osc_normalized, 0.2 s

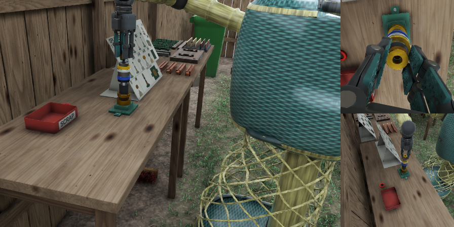R 586 216 1038, 0 0 -100, -98 20 0, 29. Base. Camera -53 1209 1304, 36 -84 -40, -91 -42 6

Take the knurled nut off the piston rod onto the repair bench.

[-0.051, -0.027, 0.058, 0.004, -0.001, -0.140, 0.66, 0.000, 0.000, 0.000]
